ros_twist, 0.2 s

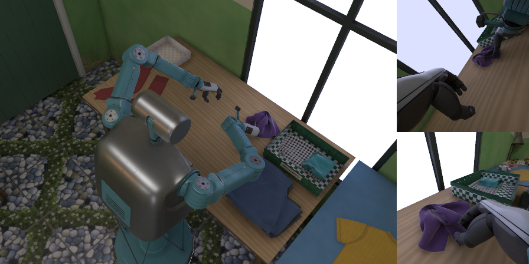R 671 -92 28, 58 27 -77, 32 -94 -9, 13, tips 15 34 123, 21 61 125, 4 63 125. L 624 158 102, 15 -9 -98, -85 50 -18, 40, tips 15 -19 124, 21 -74 126, 4 -74 125. Base. Camera -347 -609 1538, 43 38 -82, 69 -72 3

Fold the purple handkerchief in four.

right_twist: {linear: {x: 0.000, y: 0.000, z: 0.000}, angular: {x: 0.00, y: 0.00, z: 0.00}}
right_gripper: {position: 0.013}
right_thumb: {thumb_x: 0.001, thumb_y: 0.015, thumb_z: -0.001}
right_index: {index_x: 0.000, index_y: -0.008, index_z: -0.002}
right_middle: {middle_x: 0.000, middle_y: -0.011, middle_z: 0.003}
left_twist: {linear: {x: 0.000, y: 0.000, z: 0.000}, angular: {x: 0.00, y: 0.00, z: 0.00}}
left_gripper: {position: 0.040}
left_thumb: {thumb_x: 0.000, thumb_y: 0.000, thumb_z: 0.000}
left_index: {index_x: 0.000, index_y: 0.000, index_z: 0.000}
left_middle: {middle_x: 0.000, middle_y: 0.000, middle_z: 0.000}
cmd_vel: {linear: {x: 0.000, y: 0.000}, angular: {z: 0.00}}
